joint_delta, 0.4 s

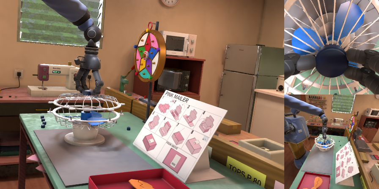R joints 144 23 -128 110 -62 41 45, 688 -97 1087, 0 -1 -100, -58 82 0, 43, tips 0 -35 159, 15 31 161, -15 30 160. Torso joints 533. Base. Camera 639 -1498 1333, 20 97 -16, 98 -19 10

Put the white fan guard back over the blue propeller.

R483503504512506479513485t500509496i500492497m500492497
